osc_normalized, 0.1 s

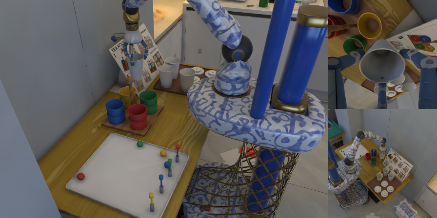R 543 -78 978, 1 -1 -100, 22 -98 1, 79, tips 0 -47 146, 41 23 146, -41 24 146. Base. Camera -36 970 1558, 30 -74 -60, -93 -37 -1

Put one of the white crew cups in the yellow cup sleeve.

[0.028, 0.107, -0.020, 0.002, -0.002, -0.022, 0.10, 0.000, 0.000, 0.000, 0.000, 0.000, 0.000, 0.000, 0.000, 0.000, 0.000, 0.000, 0.000]
